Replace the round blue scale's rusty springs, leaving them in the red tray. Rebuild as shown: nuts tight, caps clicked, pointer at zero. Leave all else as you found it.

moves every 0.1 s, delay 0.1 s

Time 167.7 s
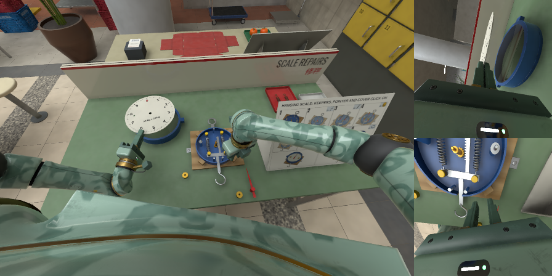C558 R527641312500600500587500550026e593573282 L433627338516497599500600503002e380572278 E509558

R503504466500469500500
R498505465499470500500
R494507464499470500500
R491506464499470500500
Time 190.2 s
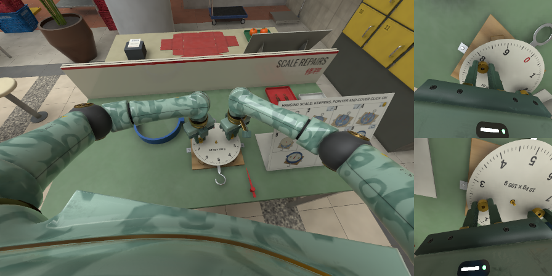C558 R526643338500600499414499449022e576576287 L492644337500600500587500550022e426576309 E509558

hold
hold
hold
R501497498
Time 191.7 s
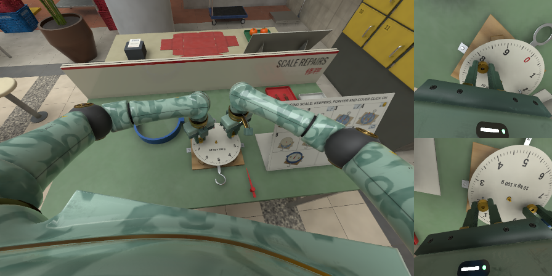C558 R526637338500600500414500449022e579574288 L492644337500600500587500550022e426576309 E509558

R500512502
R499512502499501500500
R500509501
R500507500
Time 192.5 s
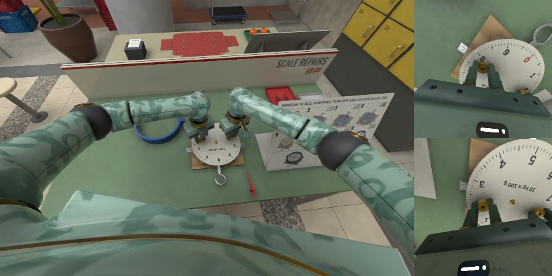C558 R526643338500600498413499451022e575576287 L492644337500600500587500550022e426576309 E509558

R500503500
hold
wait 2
R500499501501525500500 L500502500500523500500
R500499501501550500500 L500502500500548500500
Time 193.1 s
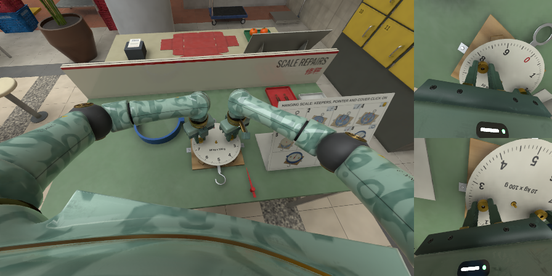C558 R526645338500600498413499451022e575577287 L492644337500600500587500550022e426576309 E509558

R501499501501560499500 L500502500500560500500
R501499501500560499500 L500502500500561500500
R502499501500562499500 L499502499500562500500
R502499501500561499500 L498502500500561500500
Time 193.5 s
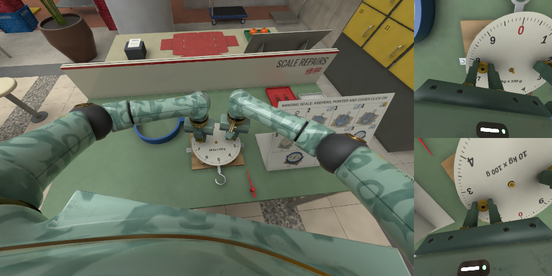C558 R526645338499600498404500527022e575577286 L492644337500600500597500474022e427576309 E509558

R503499501500562499500 L498502500501562500500
R503499500500562498500 L497502500501562500500
R503499500500562498500 L497502501501562501500
R504499499499561499500 L496502501501561501500
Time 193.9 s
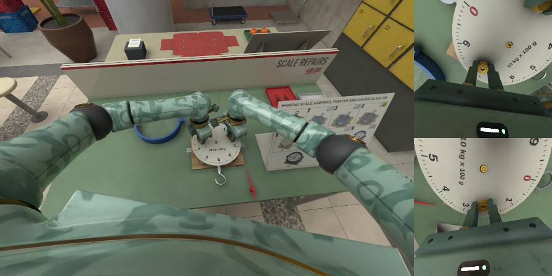C558 R526645338499600499461501592022e575578286 L493644336501600500540500409022e426576309 E509558

R504499499499561499500 L496502502501561501500
R503499498499562499500 L496502502501562501500
R503499498499562499500 L496502503502562501500
R503499497499562499500 L496502504502562501500
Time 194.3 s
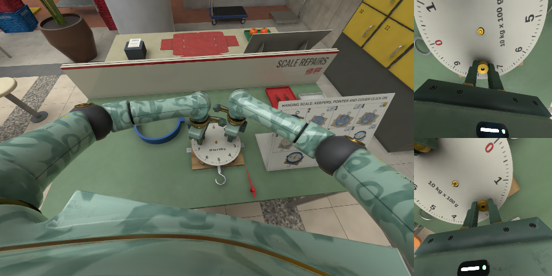C558 R526645338499600500547501588022e575579285 L493644336501600499454499411022e427576309 E509558

R502499497498561499500 L497502504502562501500
R502499497498561499500 L497502505502561500500
R501499497498562499500 L498502505502561500500
R501499497498557500516 L498502505502557500516
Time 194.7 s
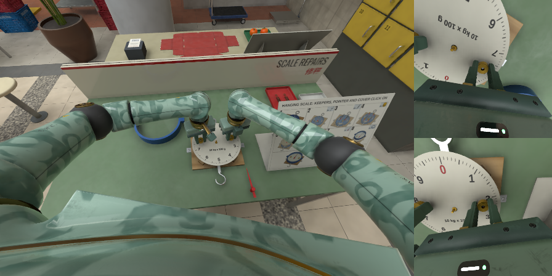C558 R526645338500600500598500518022e575579285 L492644336500600498402500481022e427576309 E509558

R500499496499537500500 L499502505502537500500
R501499497499514500500 L501501501501514499500
L500499499501503499500
R500500500499496500500 L499499500501496500500
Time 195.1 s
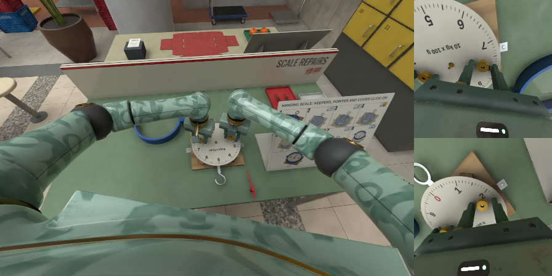C558 R526645337500600499593500463038e575580285 L492644337500600499406500535038e427576309 E509558

R499500500500475500500 L500500500500475500500
R500500501500452500500 L500500499500453500500
R501500500500441500500 L500499499500441500500
R500499500500439500500 L500499499500438500500
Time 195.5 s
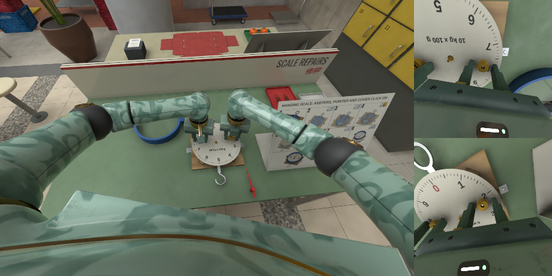C558 R526645338500600499600500497038e574579285 L492644337500600500400500501038e426576309 E509558

R500499499500439500500e502496503 L500500500500439500500
R500500500500439500500 L500500500499440500500
R500500500500439501500 L500499500499439500500
R500500499500439500500 L500499499500439500500
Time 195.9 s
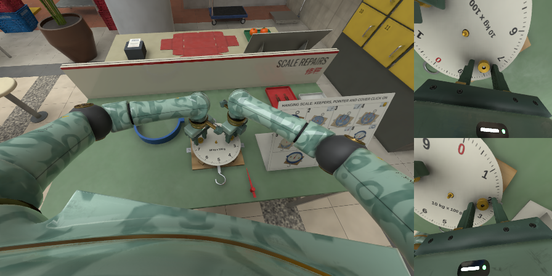C558 R526645338500600499564501577038e575578286 L492644337500600500437500422038e426576309 E509558

R500499499500438500500 L500500499500438501500
R500499500500439500500 L500500499499439500500
R500500500500439500500 L500499500500439500500
R500500500500439500500 L500499500500439500500
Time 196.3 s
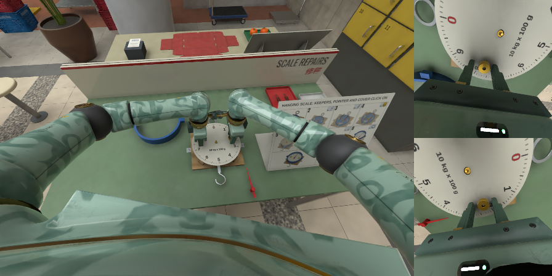C558 R526645338500600499480501598038e575578286 L492644337500600500521500402038e426576309 E509558

R500499499500439501500 L500500500500439500500
R500499499500439501500 L500500499499438500500
R500500500500439500500 L500500499499439500500
R500500500500439500500 L500499500500439500500
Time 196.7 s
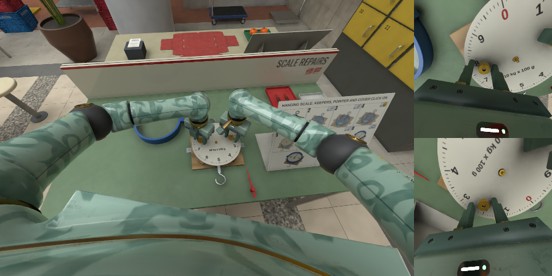C558 R526645338500600499411500546038e575578286 L492644337500600500590500456038e426576309 E509558

R500499500500439500500 L500499500500439500500
R500499499500443501462 L500499499500443500462
R500499499500464500500 L500500499500464500500
R500500500500486500500 L500500500500486500500
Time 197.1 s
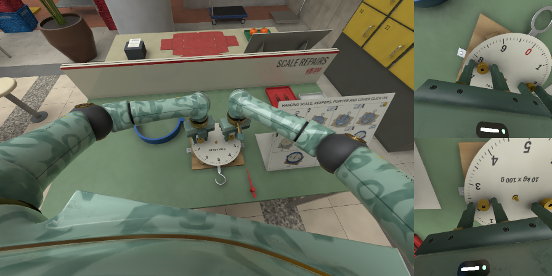C558 R526645338500600499408500462026e575577286 L492644337500600500592500540033e426576309 E509558

hold
R500500500500504500500 L500500500500504500500
R500500500500525500500 L500500500500525500500
R500500500500548500500 L500500500500548500500
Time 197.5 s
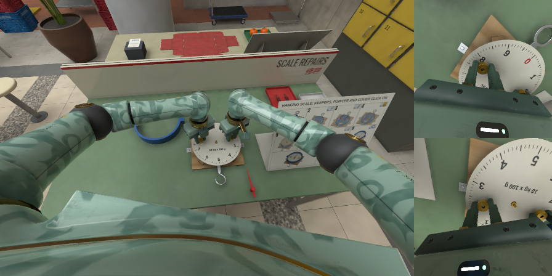C558 R526645338500600499412500452023e575577286 L492644337500600500587500550023e427576309 E509558

R501500500500559500500 L500500500500559500500
R501500500500561499500 L500500499500561500500
R501500500500561499500 L499500499500561500500
R501500500500561499500 L499500500500561500500
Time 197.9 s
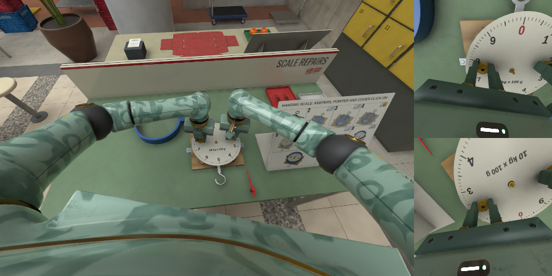C558 R526645338500600498404500527023e575578286 L492644337500600500597500474023e427576309 E509558

R501500499500561499500 L498500500501560500500
R502500499500562499500e501498501 L498500501501561500500
R502500499500562499500 L497500501500562500500
R502500499500561499500 L497500501501561500500
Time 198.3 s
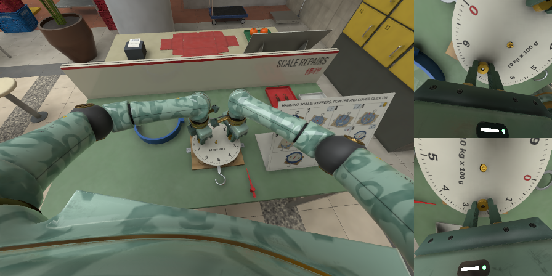C558 R526645338499600499461501592022e575578286 L492644336500600500540500408022e426576309 E509558

R502500499499562499500 L497500502501561500500
R502500499499561499500 L497500502501561501500
R502500499499561499500 L497500503502561501500
R502500499499562499500 L497500503502561500500
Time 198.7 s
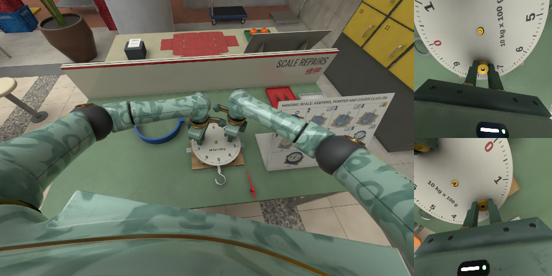C558 R526645338499600500557501582022e575579285 L492644336500600499444499417022e427576309 E509558

R501500499499562499500 L497500504502561500500
R501500499499562499500 L498500504502561500500
R501500498499562499500 L498500504502561500500
R501500498499557500516 L499500504502557499516
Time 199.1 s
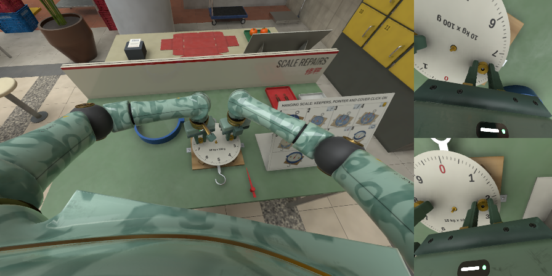C558 R526645338500600500598500518022e574579285 L492644336500600499402500481022e427576309 E509558

R501500498499536500500 L499500504502536499500
R501499499499514500500
L500500500501502500500
L500499500500500500500
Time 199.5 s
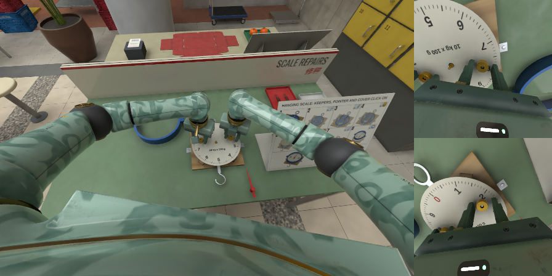C558 R526645338500600499593500463038e575580285 L492645337500600500406500535038e426576309 E509558

hold
hold
hold
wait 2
L500499498
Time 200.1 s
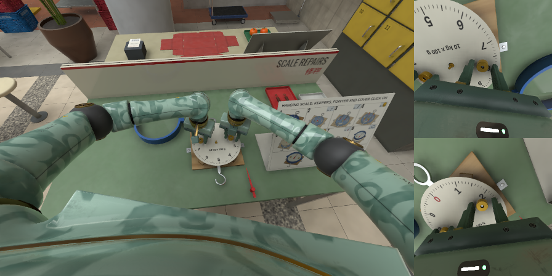C558 R526645338500600499593500464038e575580285 L492644337500600500406500535038e427576309 E509558

hold
hold
hold
R500500500500476500500 L500500499500475500500
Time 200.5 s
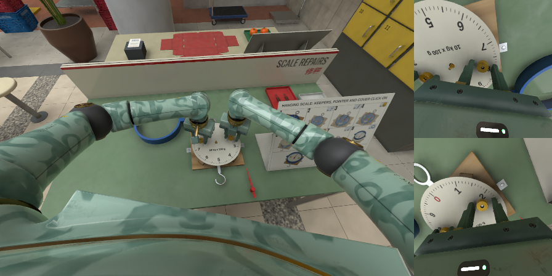C558 R526645338500600499593500464038e574580285 L492644336500600500406500535038e426576309 E509558

R500500500500451500500 L500500499500450500500
R499500499500439500500 L499499499500440500500
R499499499500439500500 L500499500500439500500
R500499500500439500500 L500499500500439500500
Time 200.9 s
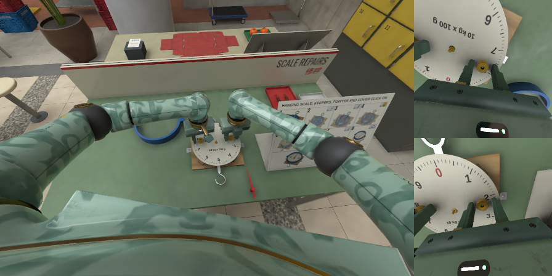C558 R526645338500600499595500531038e574579285 L492644336500600500405500468038e426576309 E509558

R501500500500439500500 L500500499500439500500
R500500500500439500500 L500500499499439500500
R500499500500439501500 L500500499499439500500
R500499500500439501500 L500499500500440500500
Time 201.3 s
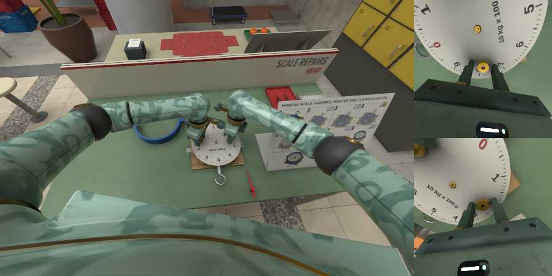C558 R526645338500600499535501594038e574579285 L492644336500600500467500406038e426576309 E509558

R500499499500439500500 L500499500500440500500
R500499499500439500500 L500499500499439500500
R500500500500439500500 L500500499499438500500
R500500500500440500500 L500500499500439500500
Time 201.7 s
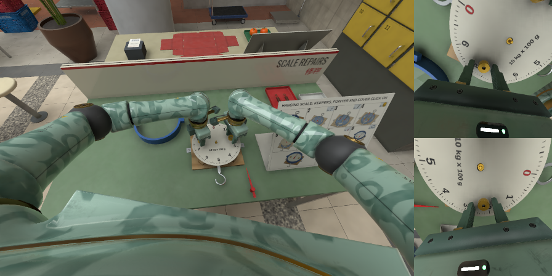C558 R526645338500600498449501586038e575578286 L492644336500600500552500415038e426576309 E509558

R500500499500439500500 L500500499500439500500
R500499499500439501500 L500499500500439500500
R500500500500439501500 L500499500499439500500
R500500500500439500500 L500499500499440500500
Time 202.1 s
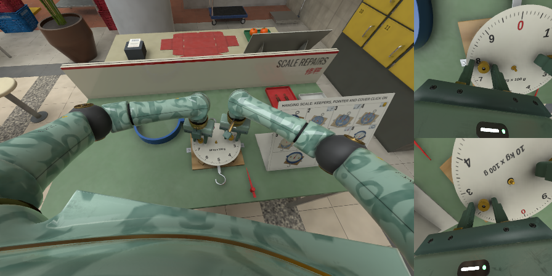C558 R526645338500600498401500514038e575578286 L492644336500600500599500488038e426576309 E509558

R500500499500443500462 L500500500500443500462
R500499499500464500500 L500500499500463500500
R500499500500487501500
R500499500500498500500 L500500499500498500500
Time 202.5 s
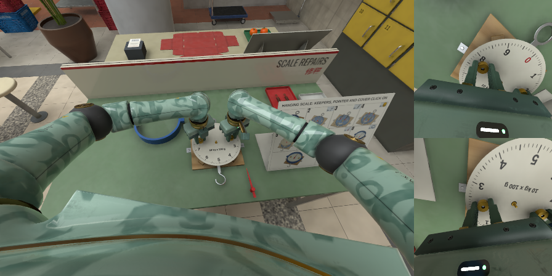C558 R526645338500600499413500451023e575578286 L492644336500600500586500551023e426576309 E509558

R500499500500504500500 L500500499500504500500
R500499500500525500500e502497502 L500500499500525500500
R501499500500548500500 L500500499500548500500
R501499500500559500500 L500500499500560500500
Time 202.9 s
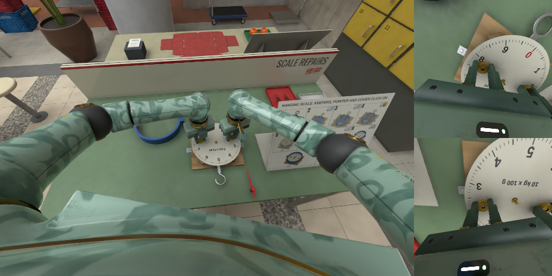C558 R526645338500600498404500472022e575577286 L492644336500600500596500530023e426576309 E509558

R501499500500561499500 L499500499500562500500
R501499500500562499500 L499500499500561500500
R501499500500563499500 L498500499500562500500
R502499500500563499500 L498500499500562500500
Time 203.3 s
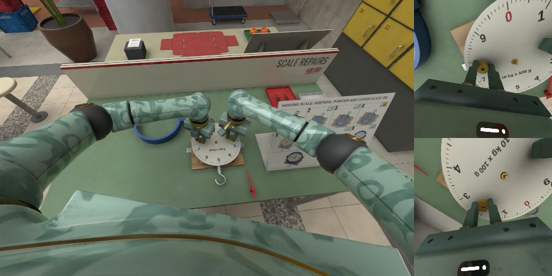C558 R526645337499600499418500557022e575577286 L492644336500600500583500445023e426576309 E509558

R502499500500562499500 L498500499500562500500
R502499500500562499500 L498500500501562500500
R502499499499562499500 L498500500501561500500
R502499499499562499500 L498500500501562501500
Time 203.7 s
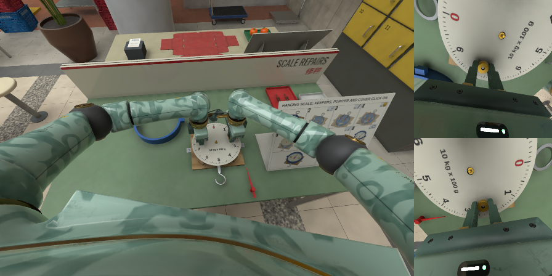C558 R526645338499600499493501600022e575578286 L492644336501600500508500400022e426576309 E509558

R502499499499561499500 L498500501501562501500
R502499499499561499500 L498500501501562500500
R502499498499563499500 L498500501501562500500
R502499498499563499500 L498500501501562500500
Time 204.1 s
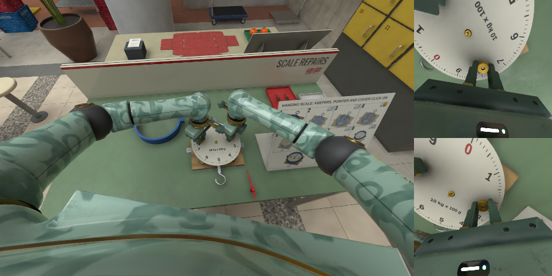C558 R526645338499600500573501568022e575579285 L492644336500600499428500431022e426576309 E509558

R502499498499562499500 L499500501501562500500
R502499498499562500500 L499500501501562500500
R501499498499558500516e500498501 L499500501501558499516
R501499498499537500500 L499500501501537499500
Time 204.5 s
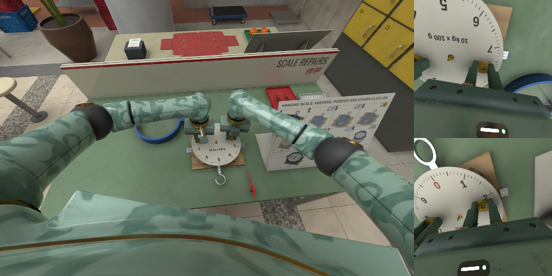C558 R526645338500600500597500475037e575579285 L492644336499600499403500523024e427576309 E509558

R501499499499514500500
R500500499
R499499499500496500500 L500499500500496500500
R499499499500475500500 L500499500500476500500
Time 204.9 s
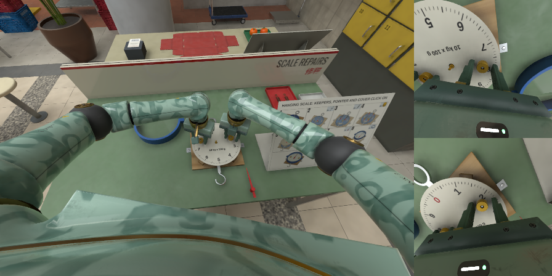C558 R526645338500600499593499464038e575579285 L492645336500600500406500534038e426576309 E509558

R500499500500452500500 L500499500500453500500
R500500500499441500500 L500499499500441500500
R500500500499439500500 L500499499500439500500
R500500499500439501500 L500500499500439500500
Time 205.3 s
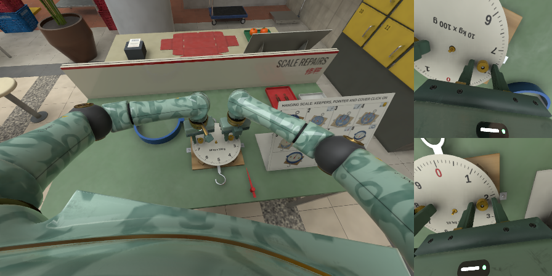C558 R526645338501600498595500531038e575579285 L492644336500600500405500468038e426576309 E509558

R500499499500439501500 L500500500500439500500
R500499499500439500500 L500500500500439500500
R500499500500439500500 L500499500499439500500
R500500500500438500500 L500499499499438500500
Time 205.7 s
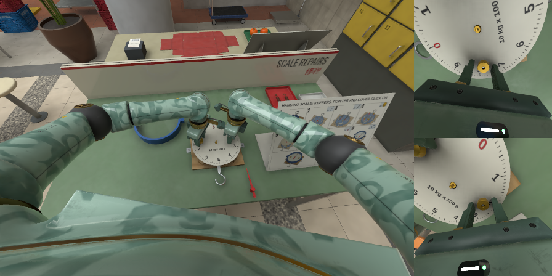C558 R526645338500600499536501593038e575578286 L492645336500600501466501406038e426576309 E509558

R500500500500439500500 L500499499500439500500
R500500499500439500500 L500500499500439500500
R500500499500439501500 L500500500499439500500
R500499500500439501500 L500500500499439500500
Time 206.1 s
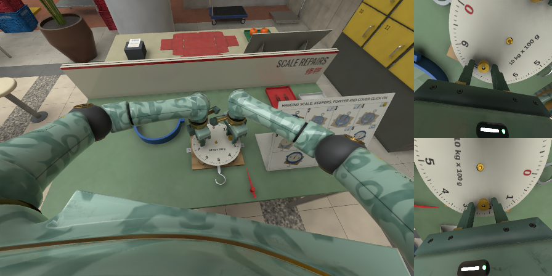C558 R526645338500600499449502586038e575578286 L492645336500600500552500415038e426576309 E509558

R500499500500439500500 L500499500500439500500
R500500500500438500500 L500499499500438500500
R500500499500439501500 L500499499500439500500
R500499499500439501500 L500500500499439500500
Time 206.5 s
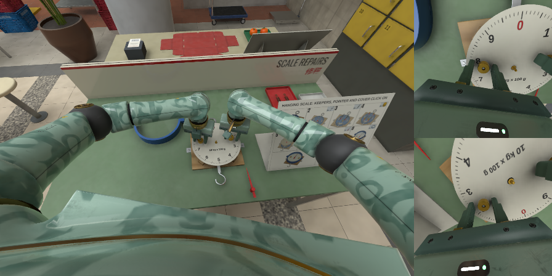C558 R526645338500600498401501514038e575578286 L492644336500600500599500488038e426576309 E509558

R500499500500443500462 L500500500499443500462
R500500500500464500500 L500500499500464500500
R501500500500486500500 L499499499500486500500
hold
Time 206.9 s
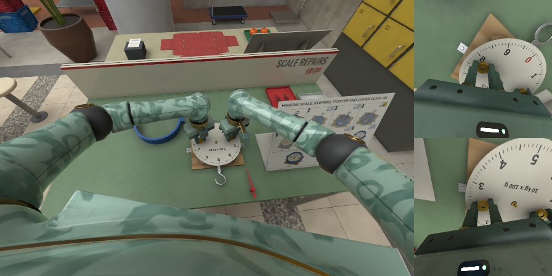C558 R526645338500600498413499450024e575578286 L492644336500600500586500551023e426576309 E509558

hold
hold
R501500500500526500500 L499499500501525500500
R501500500500550500500 L499499500501550500500
R501500500500561499500 L499499500500562500500
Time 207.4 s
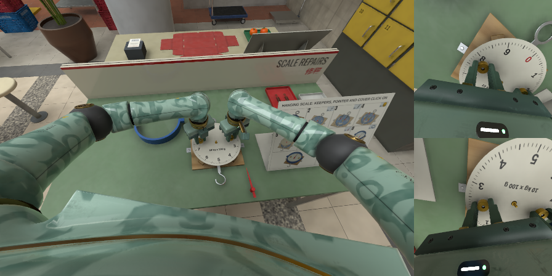C558 R526645338500600498408499462024e575578286 L492644336500600500592500540023e426576309 E509558

R501500500500563499500 L499499500500563500500
R501500500500562499500e501498501 L499499500500562500500
R502500500500562499500 L499499500500562500500
R502500500500562499500 L499499500501562500500
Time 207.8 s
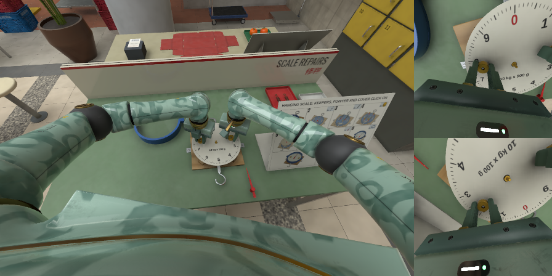C558 R526645338499600498412500547024e575578286 L492644336500600500589500454022e426576309 E509558

R502500500500563499500 L498499500501563500500
R502500500500563498500 L498499500501563500500
R502500499499563498500 L498499500501562501500
R502500499499563499500 L498499500501562501500
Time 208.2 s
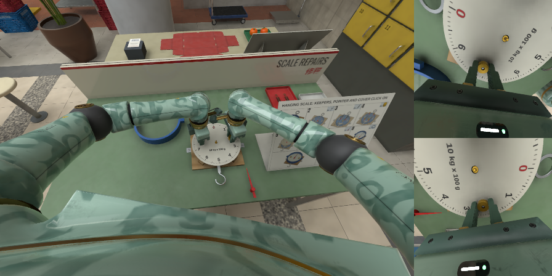C558 R526645338499600499481501598024e575578286 L492644336501600500520500402022e426576308 E509558

R502500499500562499500 L498499501501563500500
R502500499499562499500 L498499501501562500500
R502500498499562499500 L498499501501562500500
R502500498500562499500 L498499501501562500500
